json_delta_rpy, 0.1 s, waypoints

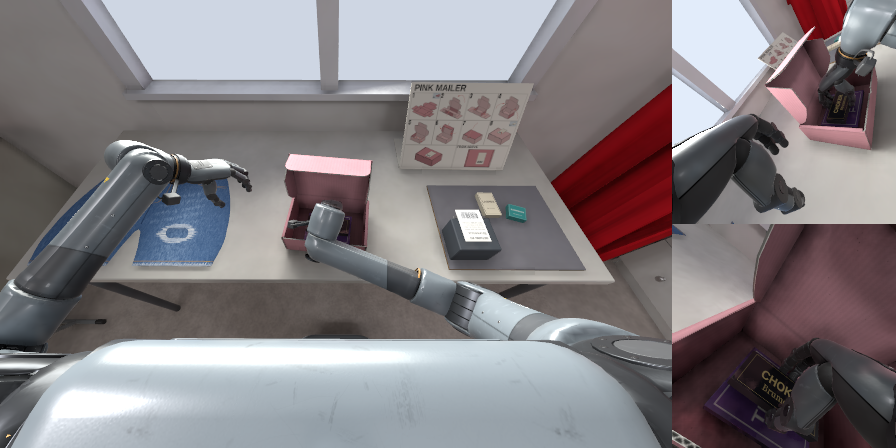R 506 28 42, 2 0 -100, 99 -11 2, 49, tips 17 12 124, 26 78 125, 6 78 125, -15 78 121. L 513 284 184, 6 -6 -100, -69 72 -8, 64, tips 17 -7 124, 27 -87 125, 6 -87 125, -16 -87 121. Base. Camera 119 0 668, 52 0 -85, 0 -100 0

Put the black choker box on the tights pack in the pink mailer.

{"right": {"position": {"x": 0.1, "y": 0.1, "z": -5.1}, "rotation": {"roll": -0.2, "pitch": 0.0, "yaw": 0.2}, "grip": 0.36, "thumb": {"thumb_x": 0.9, "thumb_y": 15.3, "thumb_z": -1.8}, "index": {"index_x": -0.9, "index_y": -8.4, "index_z": -1.0}, "middle": {"middle_x": 0.0, "middle_y": -4.8, "middle_z": -0.6}, "ring": {"ring_x": 0.0, "ring_y": -2.6, "ring_z": -0.5}}, "left": {"position": {"x": -0.1, "y": 0.0, "z": 0.1}, "grip": 0.67, "thumb": {"thumb_x": 0.1, "thumb_y": 0.4, "thumb_z": 0.0}, "index": {"index_x": 0.4, "index_y": -0.2, "index_z": 0.0}, "middle": {"middle_x": 0.0, "middle_y": -0.2, "middle_z": 0.0}, "ring": {"ring_x": -0.5, "ring_y": -0.2, "ring_z": 0.0}}, "base": {"forward": 0.1, "left": 0.0, "turn_left": 0.0}}
